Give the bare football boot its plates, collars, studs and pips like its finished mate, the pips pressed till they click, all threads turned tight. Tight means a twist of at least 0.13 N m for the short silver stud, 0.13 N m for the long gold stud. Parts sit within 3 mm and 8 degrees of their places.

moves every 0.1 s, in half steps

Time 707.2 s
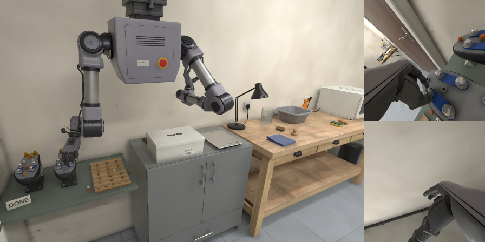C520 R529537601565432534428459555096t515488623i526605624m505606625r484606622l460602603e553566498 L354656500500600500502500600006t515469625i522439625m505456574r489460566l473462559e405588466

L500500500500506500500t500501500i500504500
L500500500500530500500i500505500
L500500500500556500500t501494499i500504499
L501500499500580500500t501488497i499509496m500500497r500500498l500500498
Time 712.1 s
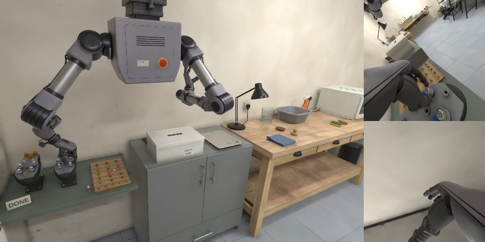C520 R529537601565432534427459555096t515488623i526605624m505606625r484606622l460602603e553566498 L353656502500600499407499462012t515473624i522435626m505455563r488457556l472460551e367567441

L496498499503392500500m500500506r500503506l500501504
L497500497503390500500m500500506r500502507l500501504
L499500499501394501500m500500506r500500506l500501504
L500500497501398501500l500501504
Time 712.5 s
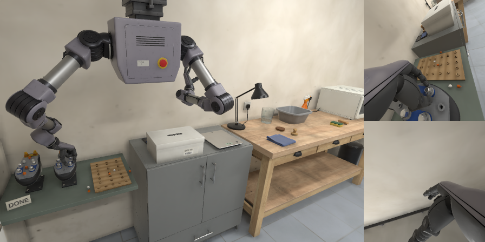C520 R529537601565432534427459555096t515488623i526605624m505606625r484606622l460602603e553566498 L352656501500600498461499408012t515473624i522435626m505456572r489460565l473462557e367555427

L500500497503406500500m500501503r500500502l500501503
L500500497503412500500
L501500499501418501500m500500501
L501500499500420503500
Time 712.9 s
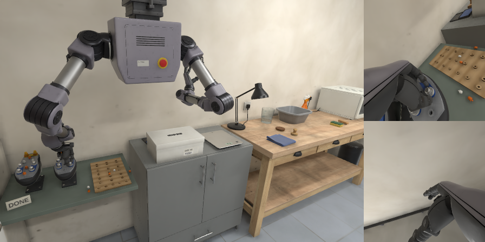C520 R529537601565432534428459555096t515488623i526605624m505606625r484606622l460602603e553566498 L352656501501600499523499403012t515473624i522435626m505457574r489460566l473462559e385558421

L501500499500422503500
L503500500501424504500
L503500500500418503500
L504502499501406501500
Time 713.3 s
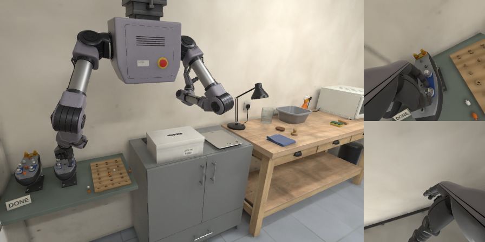C520 R529537601565432534428459555096t515488623i526605624m505606625r484606622l460602603e553566498 L352656500501600499573499432012t515473624i522435626m505456574r489460566l473462559e404565424

L501502499500398503500
L501500499500392503500
L503498500499392501500
L503500500499392501500
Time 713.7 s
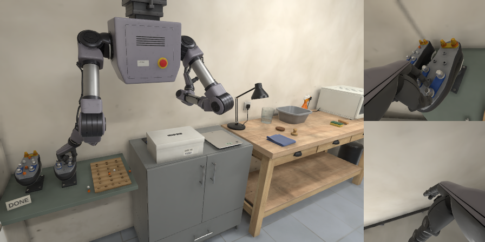C520 R529537601565432534428459555096t515488623i526605624m505606625r484606622l460602603e553566498 L353656500501600501600499504012t515473624i522435626m505456574r489460566l473462559e418574436

L503500500499392501500
L504500501497392500500
L504500501499390499500
L503500503499392499500
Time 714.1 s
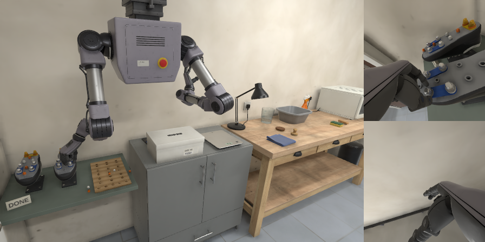C520 R529537601565432534427459555096t515488623i526605624m505606625r484606622l460602603e553566498 L354656500500600502567499575012t515473624i522435626m505456574r489460566l473462559e419583454

L501500501496394499500
L503500503497394497500
L503498503499412499500
L500498500497454497500
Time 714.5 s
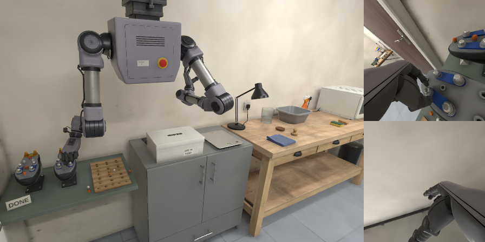C520 R528537601565432534427459555096t515488623i526605624m505606625r484606622l460602603e553566498 L354656500499600501506499600012t515473624i522435626m505456574r489460566l473462559e407588465

hold
hold
L500500500500500500500
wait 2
Lt500498500i500503500
L501500501500498500500t500495500i499506500
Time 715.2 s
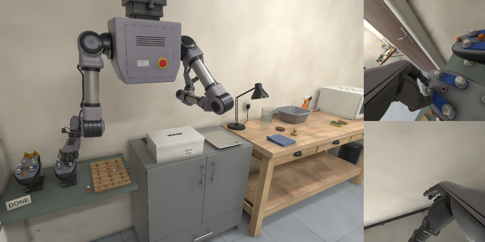C520 R529537601565432534428459555096t515488623i526605624m505606625r484606622l460602603e553566498 L354656500500600500503500600012t515472624i522436626m505456574r489460566l473462559e405588466

Lt500495500i499506500
Lt500495500i499507500
Lt500495500i500502499
L500500500500506500500t500494498i499508497
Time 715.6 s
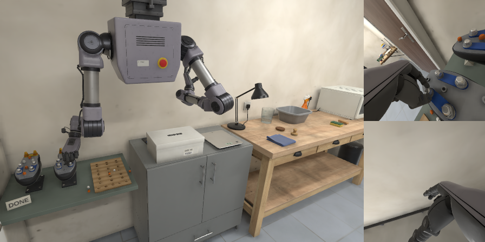C520 R529537601565432534428459555096t515488623i526605624m505606625r484606622l460602603e553566498 L354656500500600500502500600005t515468625i522440627m505456574r489460566l473462559e405588466

L500500500500530500500t502483494i499519492m500500497r500500498l500500498
L499502499500556500500t504473488i498529485r500500497
L500502497500580500500t504471487i497530484m500500497r500500497l500500497
L500500497500598500500t505471487i497530484m500500497r500500497
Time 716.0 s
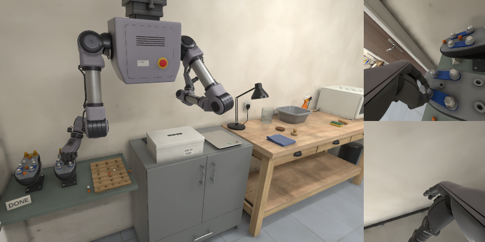C520 R529537601565432534428459555096t515488623i526605624m505606625r484606622l460602603e553566498 L354656500500600500530500595001t513466624i521443625m505456572r489460563l473462557e412587462

L500500497500606500500t507471487m500500497r500500497l500500498
L500500497500608500500t509472487m500500497r500500497l500500498
L499500496501608501500m500500497r500499497l500500498
L499500496501610501500
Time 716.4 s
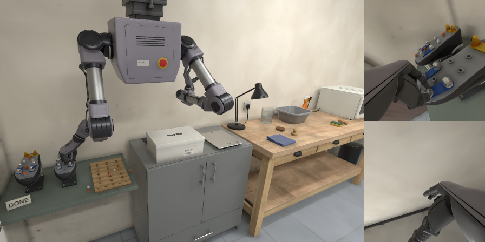C520 R529537601565432534428459555096t515488623i526605624m505606625r484606622l460602603e553566498 L353656500500600499592500539001t512466624i521444625m505456567r489460559l473462554e421580448

L499500499500608500500t509471487m500500497r500499498l500499498
L499500499501606499500
L499500499501608499500m500500497r500499498l500499498
L499500499501606499500
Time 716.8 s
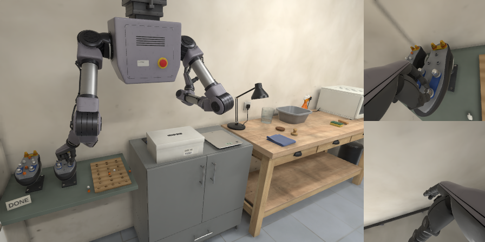C520 R529537601565432534428459555096t515488623i526605624m505606625r484606622l460602603e553566498 L353656500500600499593500463001t512466624i521443625m505456564r488458557l473461552e414570431

L499500499501596499500
L497500500501584499500m500499499r500499499l500499499
L497500500501580499500
L497500500500578500500
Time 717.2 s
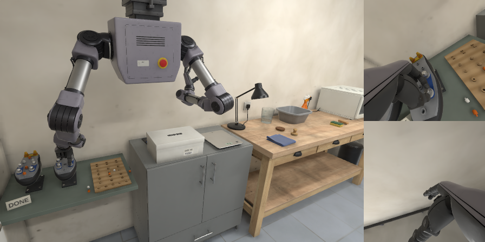C520 R529537601565432534427459555096t515488623i526605624m505606625r484606622l460602603e553566498 L353656501500600500551500414002t513466624i521443625m505455562r488457555l472460551e400563423

L497500500500578500500
L497500500499578499500
L499502501499580499500
L500502500499584499500
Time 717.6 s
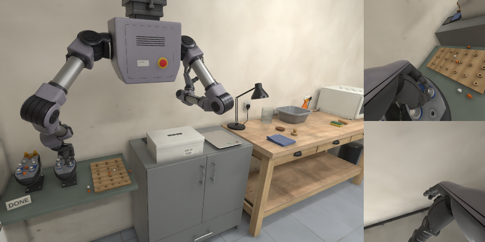C520 R529537601565432534428459555096t515488623i526605624m505606625r484606622l460602603e553566498 L352656501499600500497500400003t515467624i521443625m505455562r488457555l472460551e380557422

L500502500499594499500
L501500501499600499500
L501500501500606497500
L501500501500608497500
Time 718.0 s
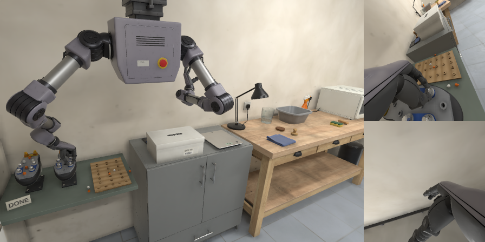C520 R529537601565432534428459555096t515488623i526605624m505606625r484606622l460602603e553566498 L353656501499600500432500426003t516467624i521443625m505455562r488457555l472460551e365557430

L503500500499608499500
L501500499497604500500
L501500499496568499500
L500500497496528499500
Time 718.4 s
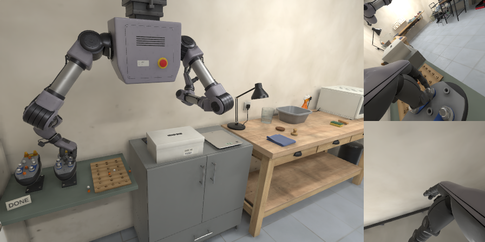C520 R529537601565432534428459555096t515488623i526605624m505606625r484606622l460602603e553566498 L354656502500600501401500485004t520467624i521443626m505455562r488457555l472460551e368569443

Lt500469486
hold
L499500499500504500500
L500500497500522500500t499470486
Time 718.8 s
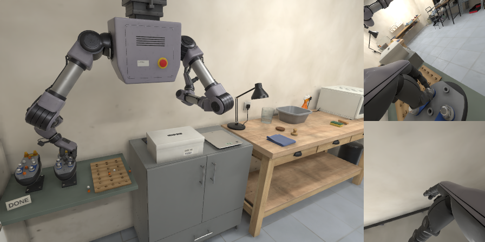C520 R529537601565432534428459555096t515488623i526605624m505606625r484606622l460602603e553566498 L354656502500600500401500487003t519467624i521443626m505455562r488457555l472460551e368570444

L500500497500542500500
L500500497499534501500
L499500499499514501500
hold
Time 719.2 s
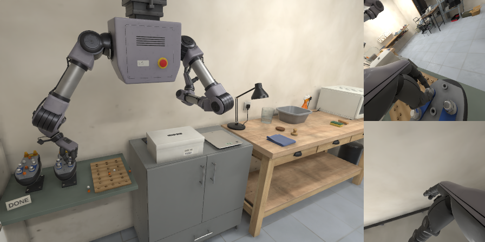C520 R529537601565432534428459555096t515488623i526605624m505606625r484606622l460602603e553566498 L354656502500600501400500508003t518467624i521442626m505455562r488457555l472460551e371574448

hold
L499500499500524500500
L500500497500544500500t499470487
L499500499499534501500
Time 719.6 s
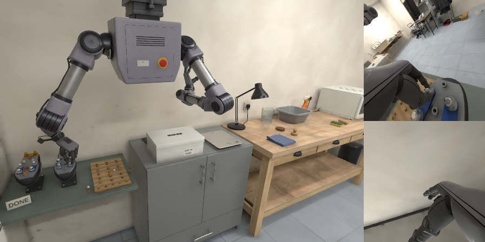C520 R529537601565432534428459555096t515488623i526605624m505606625r484606622l460602603e553566498 L354656501500600501403500523004t518467624i521442626m505455562r488457555l472460551e373576451

L499500499499514501500
hold
hold
L499500499500524500500
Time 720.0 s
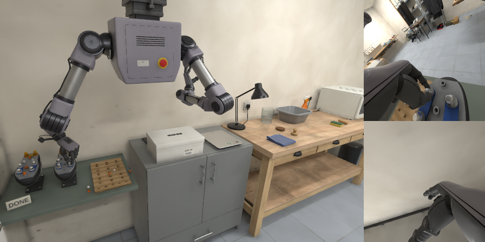C520 R529537601565432534428459555096t515488623i526605624m505606625r484606622l460602603e553566498 L354656501500600500404500528004t518467624i521442626m505455562r488457555l472460551e374577452

L499500499500544500500t498469487i498529485
L504500507500534500500
hold
L506500509
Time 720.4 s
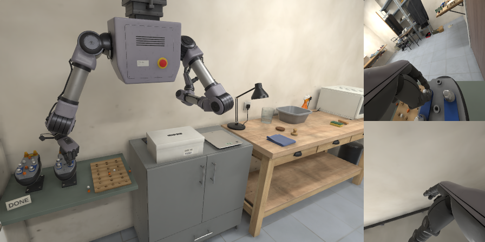C520 R528537601565432534428459555096t515488623i526605624m505606625r484606622l460602603e553566498 L353656500500600499412500548001t515466624i521444625m505455562r488457555l472460551e378581456

hold
Lt501478491i498521490
Lt500492498i499508497
L506498509503498500500t500501500i500499500
L506492509503486500500
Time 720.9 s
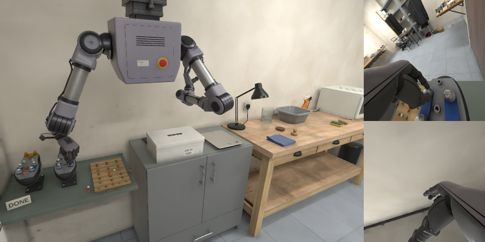C520 R529537601565432534428459555096t515488623i526605624m505606625r484606622l460602603e553566498 L353656500500600499411500546004t516468624i521442626m505455562r488457555l472460551e378581457

L504486507503470500500t499500500i500499500
L500480506503438500500t499500499
L497478503503410500500t500502499i500499499
L496482499501396499500t500506500i501494500m500501503r500501503l500501502
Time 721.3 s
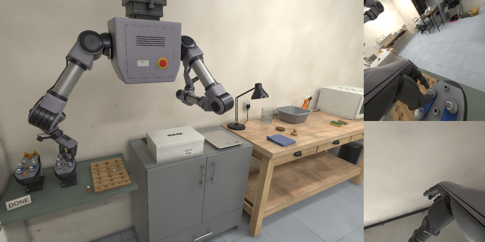C520 R529537601565432534427459555096t515488623i526605624m505606625r484606622l460602603e553566498 L353652501499600500400499498006t515469624i522441625m505455562r488457555l472460551e369572446

L496490499501390499500t500504501m500501506r500503506l501502505
L493496499501390499500m500500507r500502508l501502506
L490498496501390499500m500500506l500501505
L487498493503392500500m500500506r500500504l500500504
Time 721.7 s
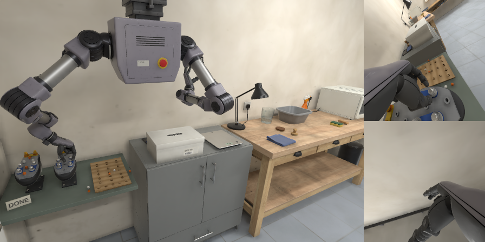C520 R529537601565432534427459555096t515488623i526605624m505606625r484606622l460602603e553566498 L352651501499600499424499435012t515472625i522435626m505456570r489460563l473462557e360554431

L486500491503392500500
L486500491503402500500r500500502
L487498493503414500500
L487498493501420501500
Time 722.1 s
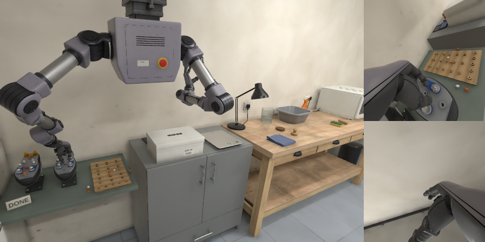C520 R529537601565432534427459555096t515488623i526605624m505606625r484606622l460602603e553566498 L348651499501600499493499400012t515472625i522435626m505456574r489460566l473462559e367547422

L490498493501422501500
L492500494503428503500
L490500493503428503500
L490500493501428501500
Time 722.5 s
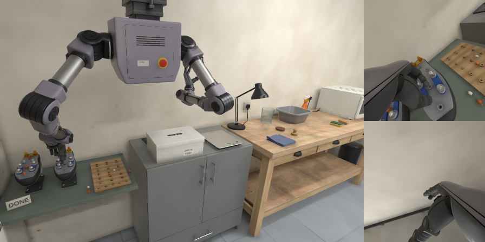C520 R529537601565432534428459555096t515488623i526605624m505606625r484606622l460602603e553566498 L346651497501600499544499410012t515472625i522435626m505456574r489460566l473462559e385554418

L492500494501426501500
L490502493501424501500
L489502491501410501500
L487500493499398501500
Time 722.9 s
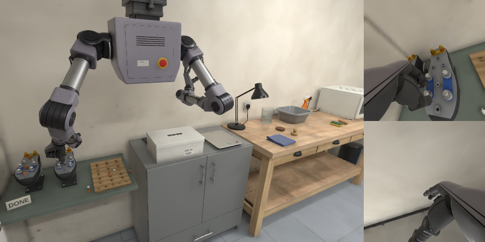C520 R529537601565432534428459555096t515488623i526605624m505606625r484606622l460602603e553566498 L344651495500600500588500452012t515472625i522435626m505456574r489460566l473462559e397561421

L489498494499394501500
L490498493500390500500
L492500494500390500500
L494502497500392500500
